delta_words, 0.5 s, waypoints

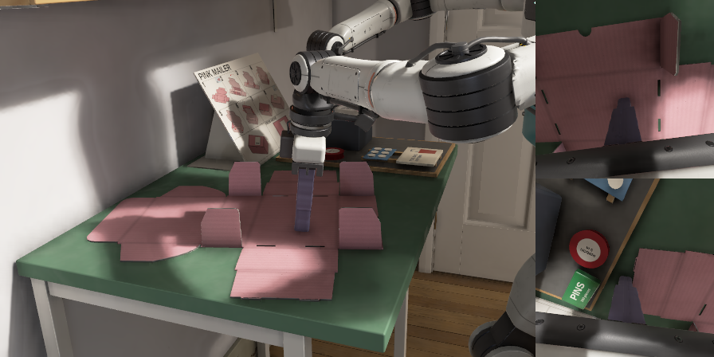R 68 386 1182, -17 98 2, -13 0 -99, 0. L 39 384 858, -10 99 11, -9 10 -99, 0. Camera 1200, -2 33 94, 100 5 0

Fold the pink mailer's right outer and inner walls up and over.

R left 3 up 5 near 11 tipaway 0 L down 7 tipaway 0 open 1
